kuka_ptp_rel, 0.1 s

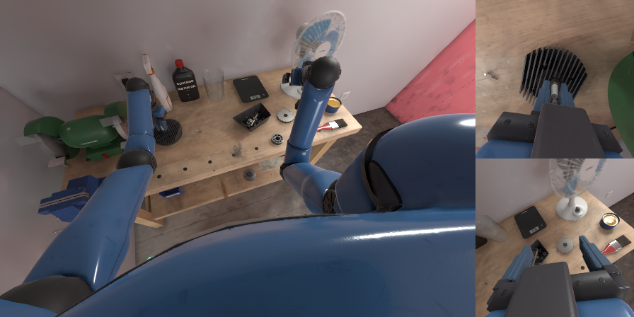R joints 23 27 133 0 -110 0, 553 -416 1178, 71 -30 -64, -39 -92 0, 94. L joints -5 52 48 0 -101 165, 706 166 949, -1 0 -100, 33 94 0, 21. Torso joints 678. Camera 92 -21 1585, 46 -15 -88, -32 -95 0

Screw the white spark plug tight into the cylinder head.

L: PTP_REL {A1 0.03, A2 0.09, A3 -0.13, A4 0.06, A5 0.05, A6 0.24}
L: GRIP(0.0)
